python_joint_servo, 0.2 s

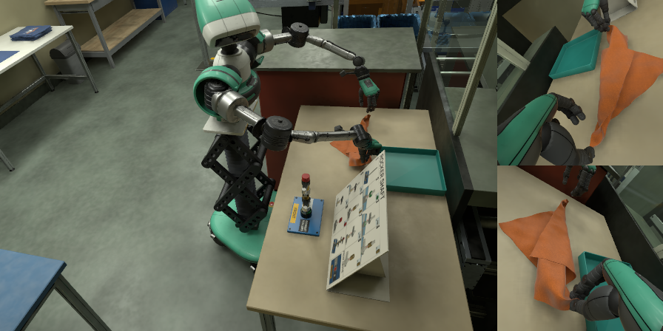R joints 81 34 -99 68 111 -41 -40, 583 -113 919, -1 -1 -100, 49 87 -1, 0, tips 15 36 126, 23 49 125, 8 49 126, -10 43 56, -22 42 51. L joints 84 51 -100 71 119 -44 -48, 580 252 942, 0 0 -100, -60 80 0, 44, tips 15 -17 124, 24 -77 125, 7 -76 125, -10 -41 65, -21 -39 59. Torso joints 347. Base. Camera 501 -1286 1922, -26 70 -66, 96 25 -12
right.servo_j([1.412, 0.602, -1.730, 1.182, 1.936, -0.720, -0.698])
right.gripper.move(0.000)
right.move_thumb(0.015, 0.036, 0.126)
right.move_index(0.023, 0.049, 0.125)
right.move_middle(0.008, 0.049, 0.126)
right.move_ring(-0.010, 0.043, 0.056)
right.move_little(-0.022, 0.042, 0.051)
left.servo_j([1.459, 0.882, -1.747, 1.235, 2.070, -0.760, -0.842])
left.gripper.move(0.044)
left.move_thumb(0.015, -0.017, 0.124)
left.move_index(0.024, -0.077, 0.125)
left.move_middle(0.007, -0.076, 0.125)
left.move_ring(-0.010, -0.041, 0.065)
left.move_little(-0.021, -0.039, 0.059)
torso.move(0.347)
base.move(0.000, 0.000, 0.000)

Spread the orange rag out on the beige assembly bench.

right.servo_j([1.410, 0.602, -1.729, 1.180, 1.936, -0.719, -0.699])
right.move_thumb(0.017, 0.061, 0.117)
right.move_index(0.021, 0.040, 0.121)
right.move_middle(0.006, 0.038, 0.120)
right.move_ring(-0.011, 0.043, 0.056)
left.servo_j([1.515, 0.936, -1.754, 1.314, 2.042, -0.787, -0.783])
left.move_thumb(0.015, -0.016, 0.124)
left.move_index(0.024, -0.076, 0.125)
left.move_middle(0.007, -0.077, 0.125)
left.move_ring(-0.010, -0.041, 0.066)
